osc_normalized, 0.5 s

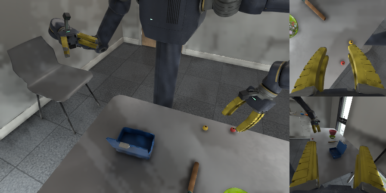R 389 -248 345, 31 95 -7, 95 -30 7, 110. L 302 415 147, 27 -32 -91, -64 -76 8, 61. Camera 843 300 674, -65 -35 -68, -48 88 0

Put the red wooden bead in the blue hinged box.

[0.000, 0.000, 0.000, 0.000, 0.000, 0.000, -1.00, -0.409, 0.241, -0.386, 0.086, -0.045, -0.460, -0.09]
